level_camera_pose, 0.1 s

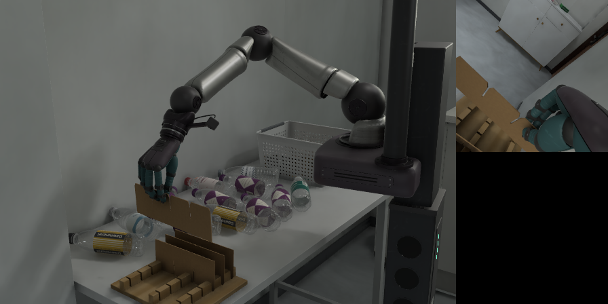R -162 464 1191, -1 100 -2, -56 -2 -83, 0, tips 15 40 124, 21 55 126, 4 54 124, -13 50 122, -27 51 109. Base. Camera 1453, -1 29 96, 100 2 0
R459616548499600498444498417000t500500500i500500500m500500500r500500500l500500500 B500500500

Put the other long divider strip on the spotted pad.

R463605558499600498433498426000t499504499i500497499r500499500
